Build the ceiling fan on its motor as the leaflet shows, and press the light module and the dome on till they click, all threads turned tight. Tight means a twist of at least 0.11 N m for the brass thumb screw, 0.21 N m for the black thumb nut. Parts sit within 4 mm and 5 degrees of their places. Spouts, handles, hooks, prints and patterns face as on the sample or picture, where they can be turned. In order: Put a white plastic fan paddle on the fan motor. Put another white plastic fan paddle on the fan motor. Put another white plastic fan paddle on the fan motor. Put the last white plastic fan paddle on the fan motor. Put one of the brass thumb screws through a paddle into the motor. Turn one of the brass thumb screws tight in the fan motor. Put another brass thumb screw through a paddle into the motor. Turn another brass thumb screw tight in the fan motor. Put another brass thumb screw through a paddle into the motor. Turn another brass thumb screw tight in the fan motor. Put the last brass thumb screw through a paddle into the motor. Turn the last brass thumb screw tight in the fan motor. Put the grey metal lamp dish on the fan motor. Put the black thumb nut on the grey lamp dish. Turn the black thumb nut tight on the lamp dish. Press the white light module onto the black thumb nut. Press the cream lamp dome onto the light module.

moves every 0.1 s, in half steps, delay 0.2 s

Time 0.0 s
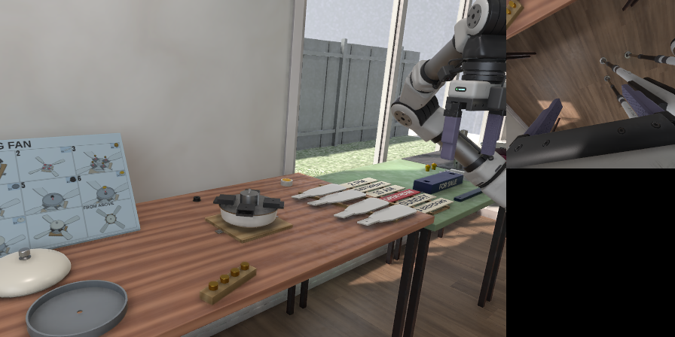C515 R597533414500600500588500547110e604518493

hold
B500501500
B501504500
B502508499
B504513498
B505518498
B505522498
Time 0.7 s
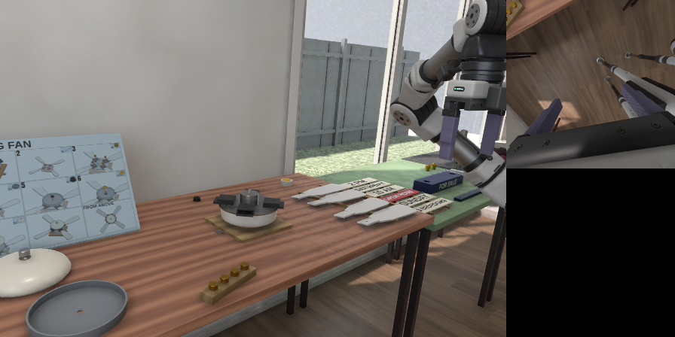C515 R595533413500600500588500547110e603518492

B506525497
B507528497
B509531496
B509534496
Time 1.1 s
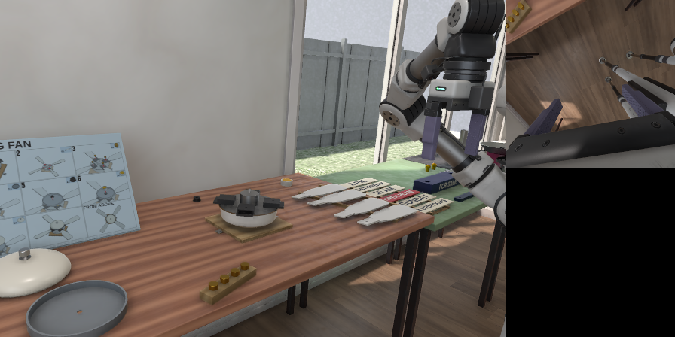C515 R586533412500600500588500547110e594518491

B510537496
B510540496
B511542495
B511543495
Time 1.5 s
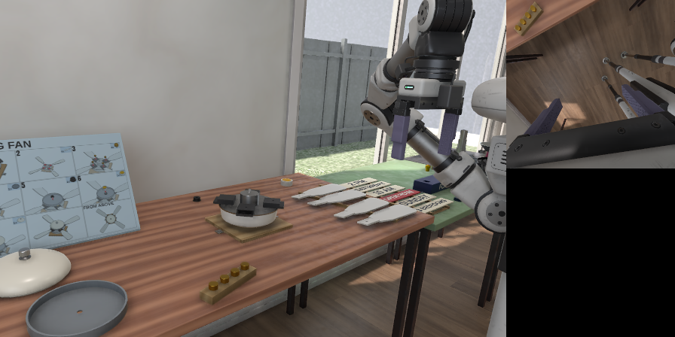C515 R572533410500600500589500546110e581518488

B512544495
B512544495
B512545495
B511545495
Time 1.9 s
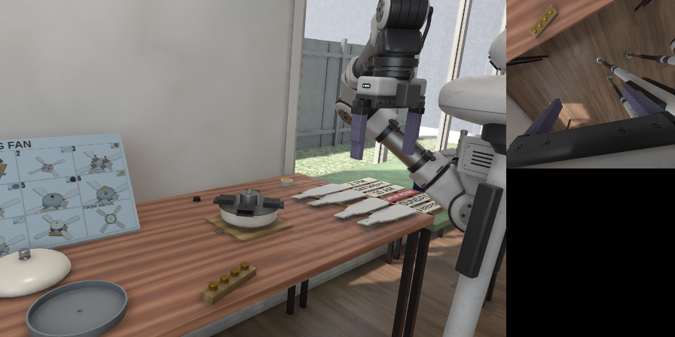C515 R554533407500600500590500544110e564518486

B511544495
B511543495
B511542495
B511540495
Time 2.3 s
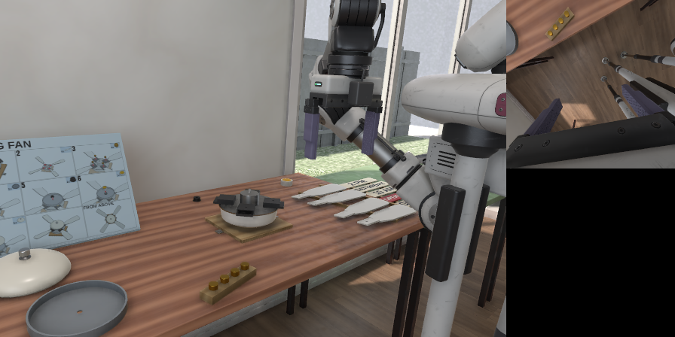C515 R534533404500600500590500543110e546518483

B510538496
B509535496
B508532496
B508529497
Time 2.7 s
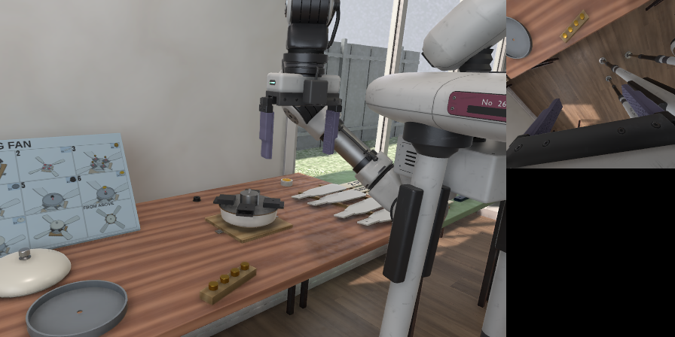C515 R517533403500600500591500542110e529518481

B507526497
B506523497
B505519498
B504514499
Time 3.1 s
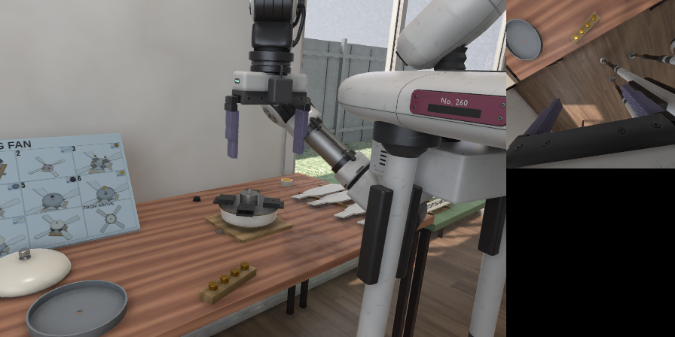C515 R504533401500600500591500541110e517518479

B502510499
B501505499
hold
hold
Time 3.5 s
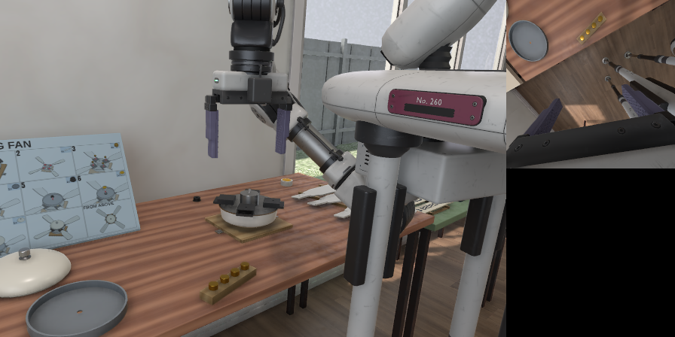C515 R498533401500600500591500540110e511518479

hold
hold
R497500528500504500500
R495500558500508500500e526506549
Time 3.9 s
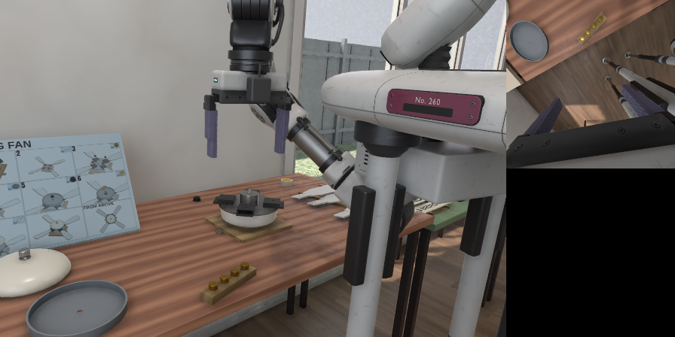C515 R497533401500600500592500540110e511518479

R494500584500512500500e547502570
R492500598500516500500e566500579
R491500609500516500500e576500579
R491500611500516500500e581500572
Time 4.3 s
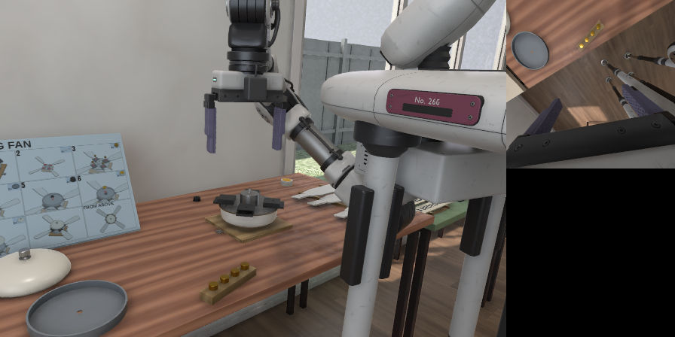C515 R496533411500600500594500535110e516519488

R495498610500516500500e585498564
R499498610502516500500e589498556
R503500610502516500500e590498548
R507500610502516500500e592498542
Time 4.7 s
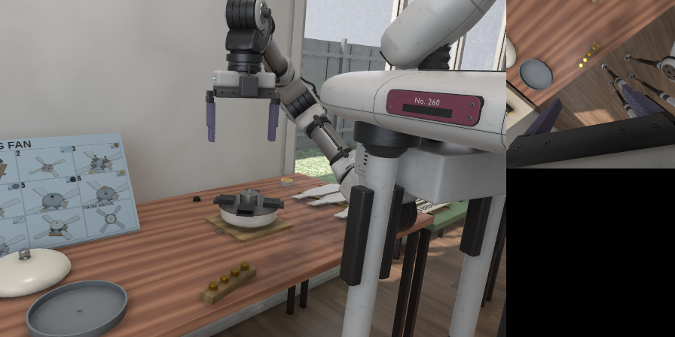C515 R495533435500600499597501524110e533519504

R511500610500516500500e594498534
R515500607500518500500e593498526
R519500607500518500500e591498518
R523498607502516500500e587496510
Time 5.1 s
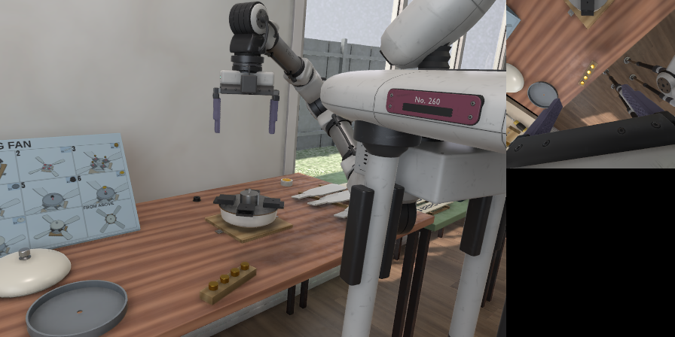C515 R496533458500600500599501512110e553519513

R529500607502516498500e584496504
R531500605502516498500e580496498
R531500605500516500500e574498497
R531500605500518500500e566498493
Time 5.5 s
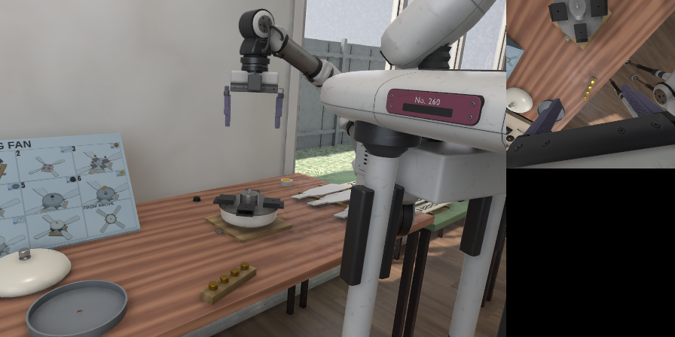C515 R501533481500600500600500500110e572518516

R531502605500518500500e556500494
R531506605502516500500e548502494
R531516603502516500500e540512500
R530530599502516500500e532524509
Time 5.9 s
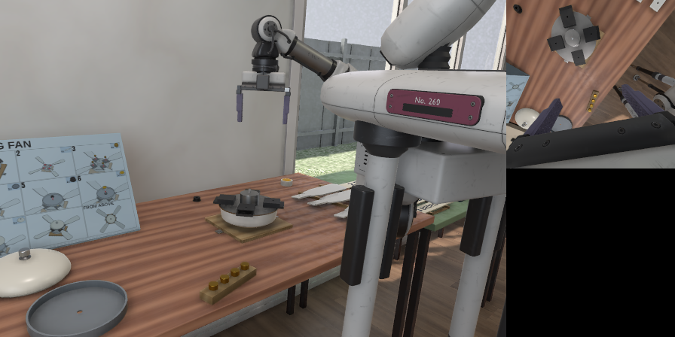C515 R508533504500600499599500487110e586518515

R526552589500514500500e531534515
R521570575500510500500
R516586553502508500500
R509592532502506500500
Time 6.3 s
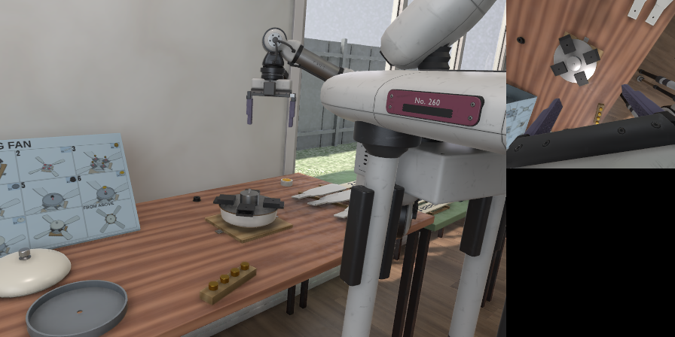C515 R514540525500600500597500476110e593523517

R505580514
R500560504
R500532500
hold
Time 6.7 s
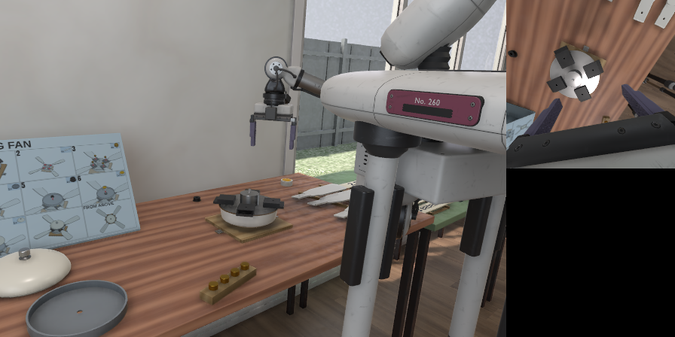C515 R517558533500600500596500472110e599533520

hold
hold
hold
R506478498
R516456497
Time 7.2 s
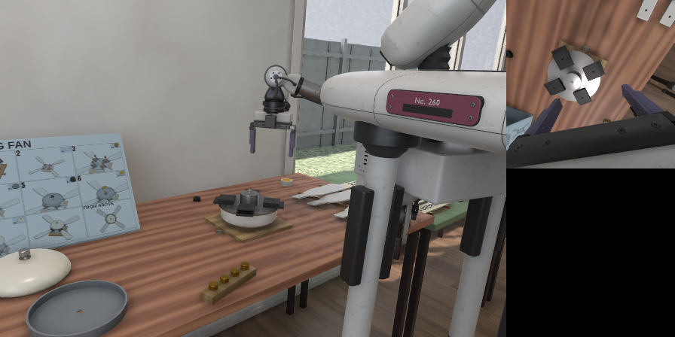C515 R517562533500600500596500472110e600535521

R542446492
R567452485
R585466480
R593480480e578502462
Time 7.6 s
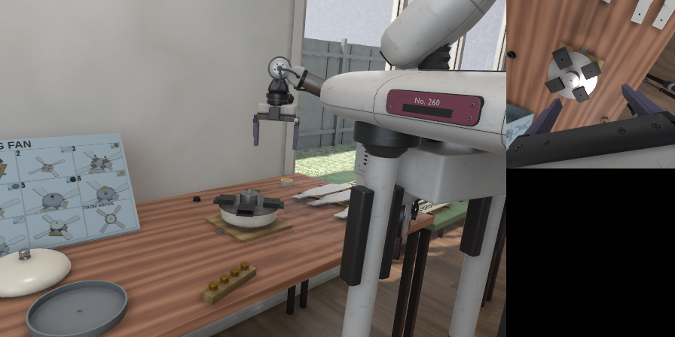C515 R521554532500600500596500472110e602532519

R593492480e586490444
R587496480e580494444
R571498483e560504457
R552500490e543500466
